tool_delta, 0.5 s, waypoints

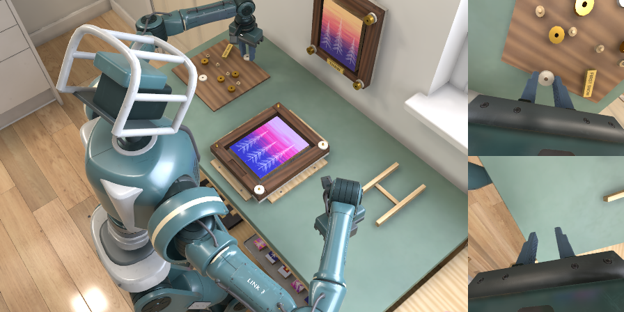R 171 1139 567, 0 100 1, 86 0 51, 33. L -38 1207 1310, 1 100 -1, -78 2 63, 27. Base. Camera 1261, -6 81 59, 100 7 0

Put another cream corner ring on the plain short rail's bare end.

L548416478500501530491 B500500500
